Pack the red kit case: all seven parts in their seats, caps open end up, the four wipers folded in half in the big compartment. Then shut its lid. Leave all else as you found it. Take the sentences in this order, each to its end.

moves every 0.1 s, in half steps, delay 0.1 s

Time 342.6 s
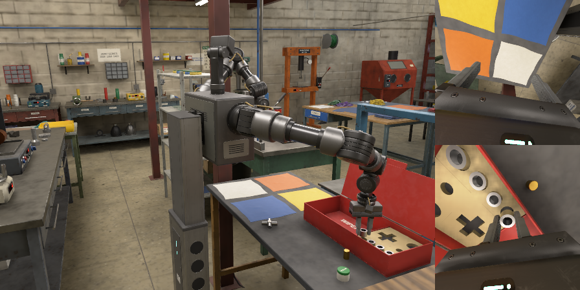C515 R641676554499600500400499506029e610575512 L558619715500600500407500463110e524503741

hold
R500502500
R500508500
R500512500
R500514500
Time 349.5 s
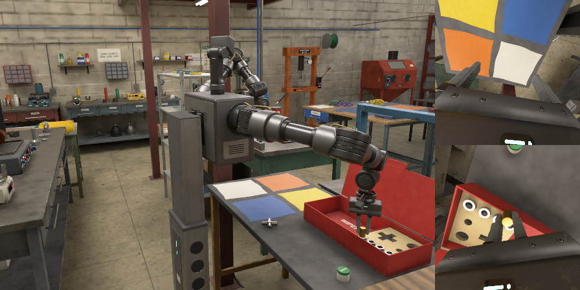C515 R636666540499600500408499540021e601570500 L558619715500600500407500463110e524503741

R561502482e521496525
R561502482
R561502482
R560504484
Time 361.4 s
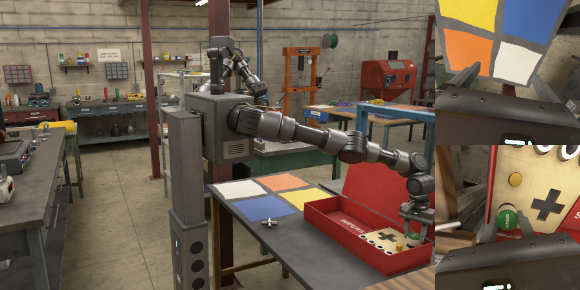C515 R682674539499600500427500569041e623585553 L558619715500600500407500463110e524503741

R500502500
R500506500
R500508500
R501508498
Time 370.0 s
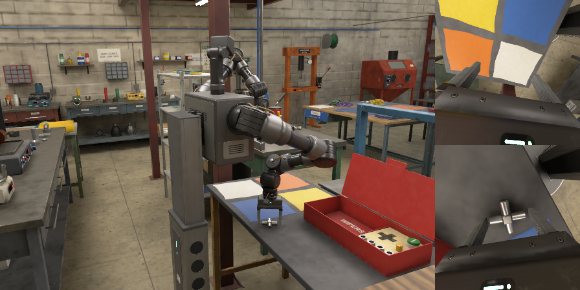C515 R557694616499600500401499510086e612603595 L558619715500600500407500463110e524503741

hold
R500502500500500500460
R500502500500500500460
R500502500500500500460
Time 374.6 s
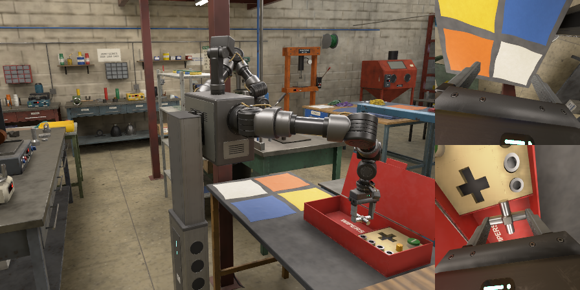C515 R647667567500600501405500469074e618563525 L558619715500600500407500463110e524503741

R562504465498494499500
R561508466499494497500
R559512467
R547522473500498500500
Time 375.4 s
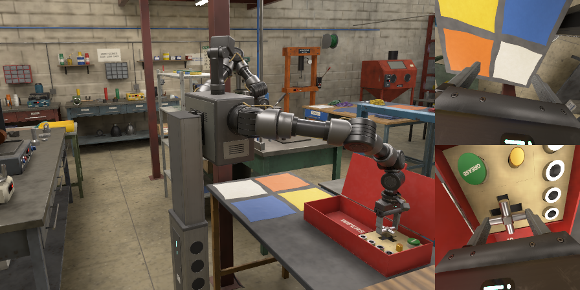C515 R666675557499600500407499464074e621569534 L559619715500600500407500463110e524503741

hold
hold
hold
R500498500
R502500501
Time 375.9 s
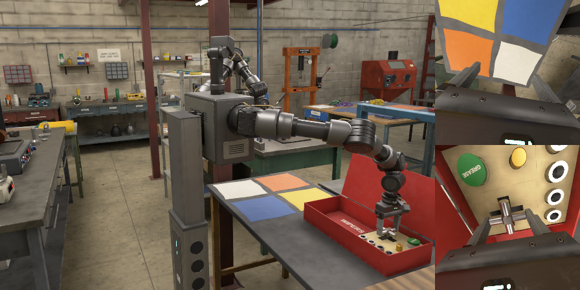C515 R667676557499600500407499464074e621571534 L558619715500600500407500463110e524503741

R501504503
R501506503
R499510502
R499512502
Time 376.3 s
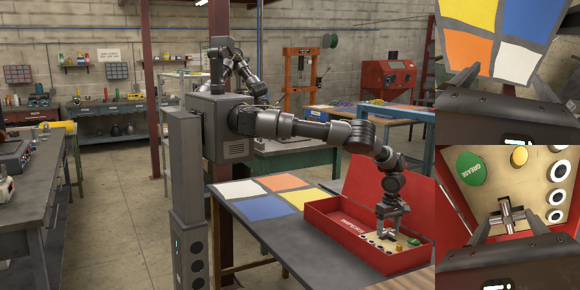C515 R667677557499600500407499464074e621572535 L559619715500600500407500463110e524503741

R499512502
R500508500
R500506500
hold
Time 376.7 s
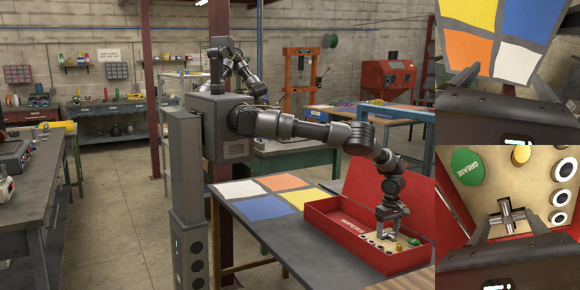C515 R667680557499600500407499464074e622574536 L559619715500600500407500463110e524503741

hold
hold
hold
R498500499500500500510
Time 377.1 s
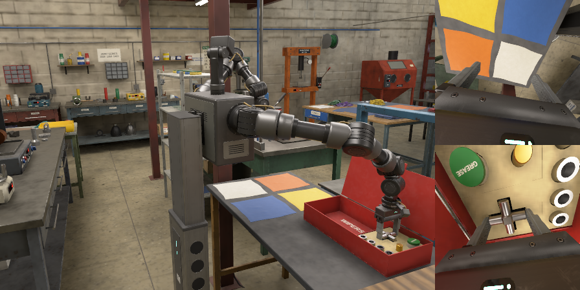C515 R667681557500600500407500464074e622574536 L558619715500600500407500463110e524503741

R498500499500500500508
hold
hold
hold
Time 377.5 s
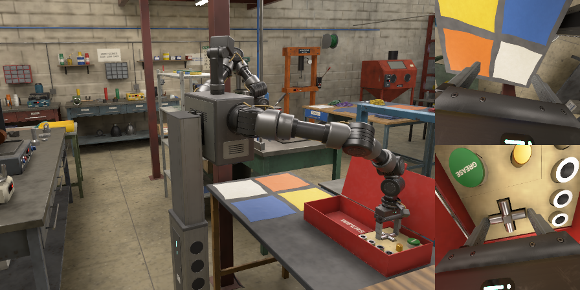C515 R667681557500600500407500464082e621574536 L558619715500600500407500463110e524503741

hold
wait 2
R500480500 L498508499500500500460
R497458503 L497518497500502500460e512520512
R483444514 L494532493500502500460e519540522
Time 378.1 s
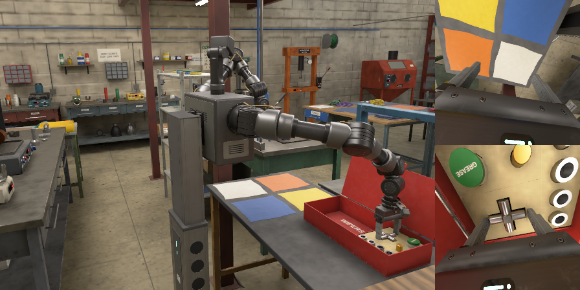C515 R667680557499600500407500464082e621573536 L558620715500600500407500463110e524504741

R464446532 L492542490500500500460e522552528
R446458546 L489542491500500500463e521556525
R433474555 L490536489e517552525
R428488557 L492534490e516552523
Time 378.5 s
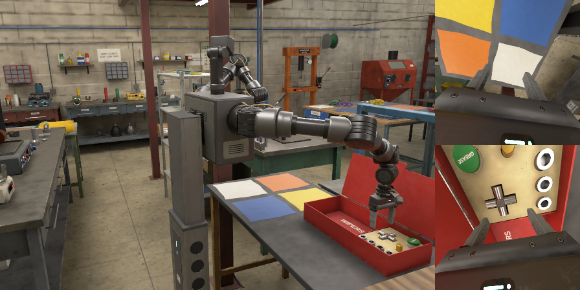C515 R660669562500600500407500464082e620566530 L557627713500600500407500464063e528513746

R428496562 L491536485e520558520
R430498563 L491538485e519556517
R429500564 L493538486e520560514
R429500564 L493538486e518560513
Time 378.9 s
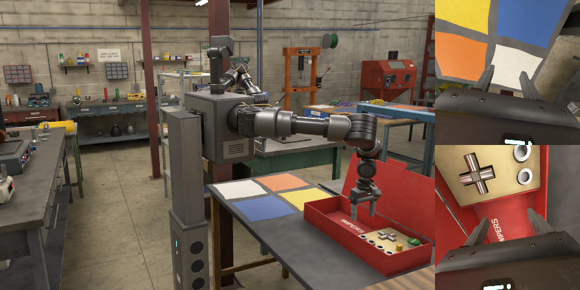C515 R646668575500600500407500464082e620565530 L555634710500600500407500464055e532524750

R429502564 L492538483e519560511
R431502565 L492536483e516558507
R431500565 L495536482e520548500
R431500565 L495536482e524540491
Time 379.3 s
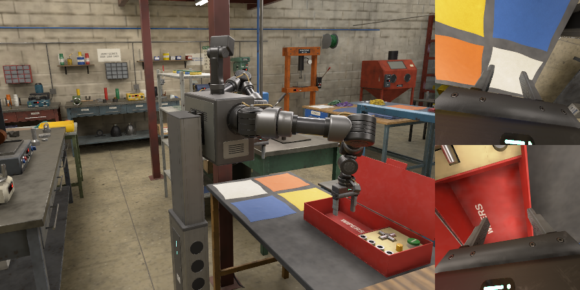C515 R631668588500600500407500464082e622566537 L554642707500600500407500464055e535536753

R431500565 L495536482e526536487
R431502565 L493538481e521546492
R432502563500500500500 L493538481e514560498
R429502564 L493540481
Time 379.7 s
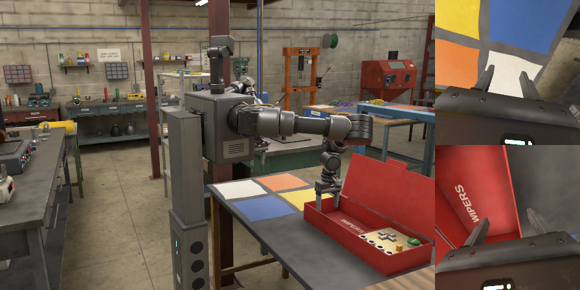C515 R617668601500600500407500464082e625568549 L553650704500600500407500464055e540544751

R428502562 L493540481
R428504562 L493542481
R426506561 L492544479
R428510557e492514595 L492542479
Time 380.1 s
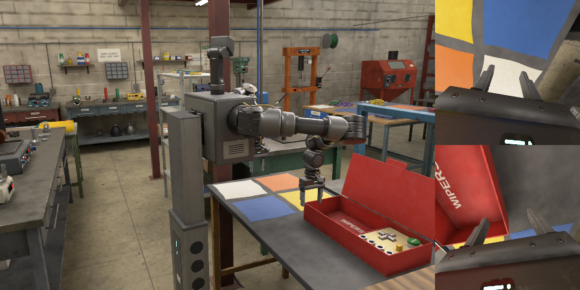C515 R603669614500600500407500464082e626572565 L551658700500600500407500464055e543555750

R428514557e485520596 L492542479
R428518557e478528596 L491542481
R426524556 L491544481
R428528553 L491546481
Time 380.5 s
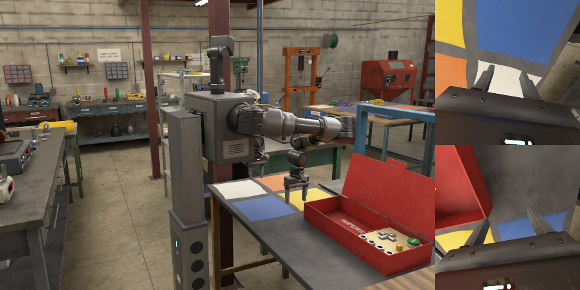C515 R588671625500600500407500464082e624576584 L550667696500600500407500464055e547564746

R429532554 L492550479
R432540553 L491556476e503566484
R436546548 L492560479e493578486
R449550539 L494560484
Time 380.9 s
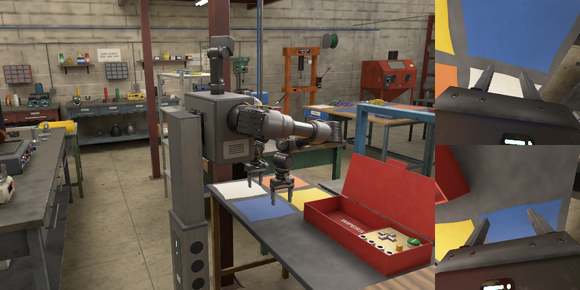C515 R573678636500600500407500464082e616585601 L548677691500600500407500464055e549575743

R463550527 L495554487
R476544518 L496544489
R484532510 L500530491
R493516506 L500516496
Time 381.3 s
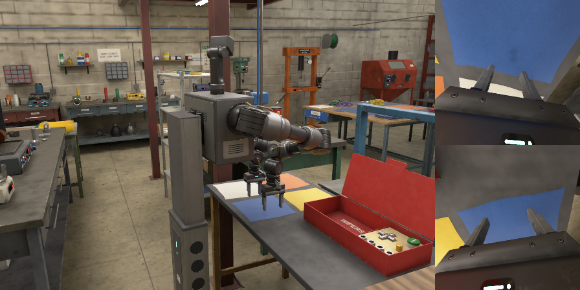C515 R565688643500600500407500464082e609594609 L547689688500600500407500464055e547587741

R497506501
hold
hold
hold
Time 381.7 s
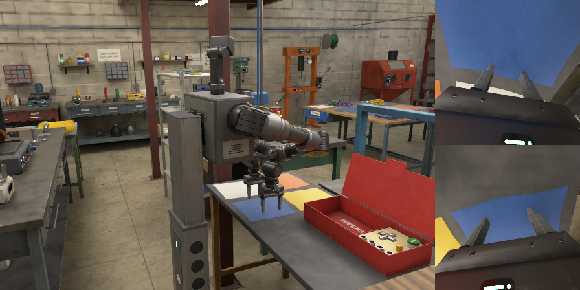C515 R564690643500600500407500464082e608596610 L547691688500600500407500464055e547589740

R503506499500500500473 L500504500
R502512501 L500508500
R500516500 L500514500
R500516500 L500516500
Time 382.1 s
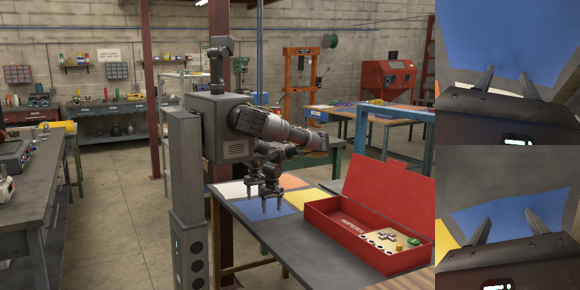C515 R564692643500600500407500464066e608597609 L547692688500600500407500464055e547589740

R500516500 L500516500
R500514500 L500514500
R500512500 L500512500
R500510500 L498508499
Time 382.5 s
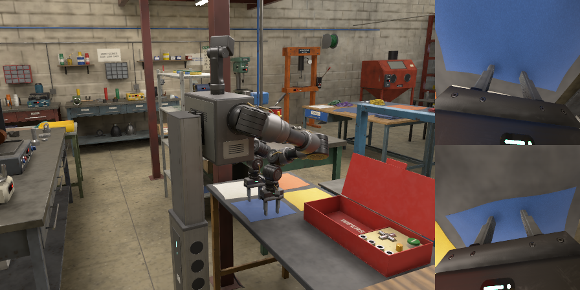C515 R564695643500600500407500464055e607599609 L547695688500600500407500464055e546592740

R500506500 L500506500
R498504499 L500504500
hold
hold
R500504500500500500490 L500504500500500500490
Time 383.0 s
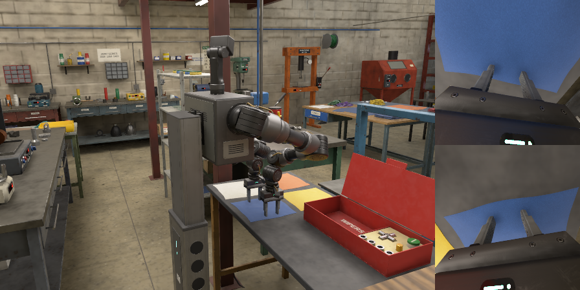C515 R564696643500600500407500464055e607600609 L547696688500600500407500464055e546592740

R500504500500500500490e499496506 L500504500500500500490
R498504499500500500490e499496506 L500504500500500500490
R500504500500500500490e498500504 L500504500500500500490
R502504501500500500490 L502504501500500500490
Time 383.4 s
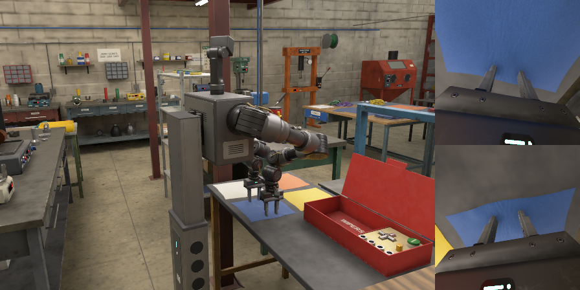C515 R564696643500600500407500464045e607599609 L547696688500600500407500464045e546593740

R502504501500500500490 L502504501500500500490
L500504500500500500490
R500504500500500500490 L500504500500500500490
R500504500500500500490 L500504500500500500490
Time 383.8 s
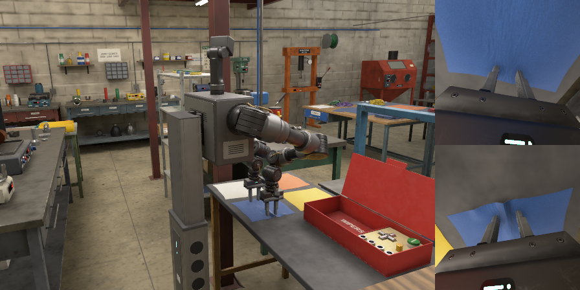C515 R564696643500600500407500464033e607599610 L547696688500600500407500464036e546593740

R500504500500500500490 L500504500500500500490
R502504501500500500490 L500504500500500500490
R502504501500500500490 L502504501500500500490
R503504499500500500491 L502504501500500500491
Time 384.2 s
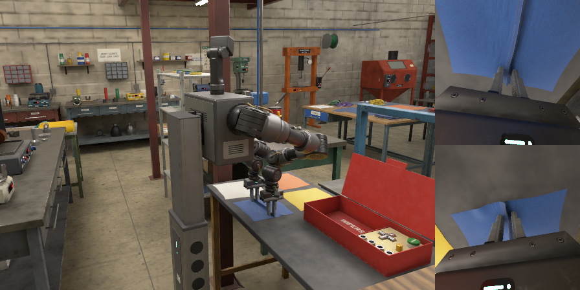C515 R564696644500600500407500464014e607599610 L547696688500600501407500464015e546593739

R501504498500500500493 L502504501500500500492
hold
R500504500500500500495 L499504502497500501495
hold
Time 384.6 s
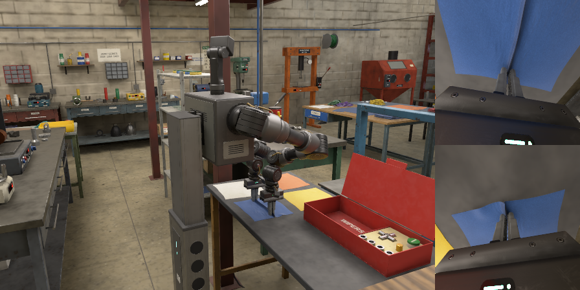C515 R564696643500600500407500464002e607599609 L547696688500600501407500464002e546593739

L499504502500500500500
hold
hold
hold
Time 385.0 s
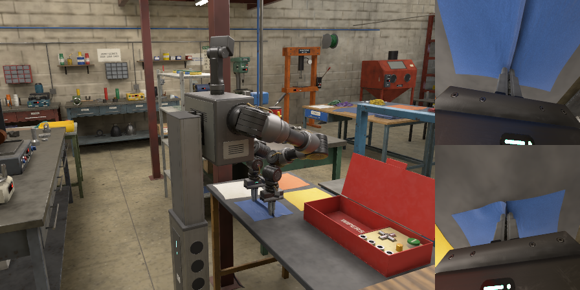C515 R564696643500600500407500464002e607599610 L547696688500600500407500464002e546593740

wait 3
R500492500 L499492502
R501476498 L499476502
R503456499 L502456501
R503444499 L500444500
R500440500 L500440500
